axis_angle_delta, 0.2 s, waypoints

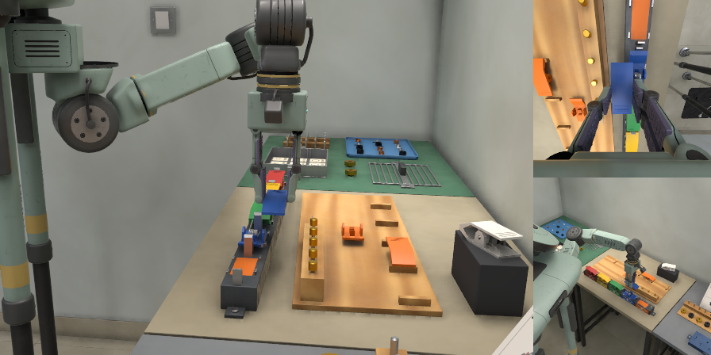R 513 -324 115, -1 -1 -100, -94 35 0, 33. Base. Camera 287 -1147 350, 24 94 -25, 97 -25 1

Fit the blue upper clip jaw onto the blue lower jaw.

position: -3.0 -0.5 -1.0; rotation: -0.05 0.04 -1.00 0.6; gripper: 0.0
base: 0.0 0.0 0.0
